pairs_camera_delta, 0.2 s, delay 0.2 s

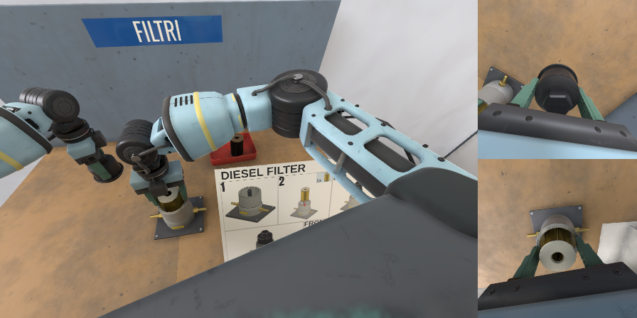R -195 110 495, 0 69 73, 96 -20 19, 69. L -414 24 534, 0 69 73, -53 -62 58, 72. Base. Head -21 47. Camera 557, 0 -69 -73

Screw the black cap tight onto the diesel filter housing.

R: position x=+3 y=-29 z=-27 rotation rx=+0.0 ry=-0.4 rz=-0.3 | L: position x=+5 y=-3 z=-6 rotation rx=+0.0 ry=+0.3 rz=+0.4 grip=-10 | base forward=+0 left=+0 turn_left=+0.0
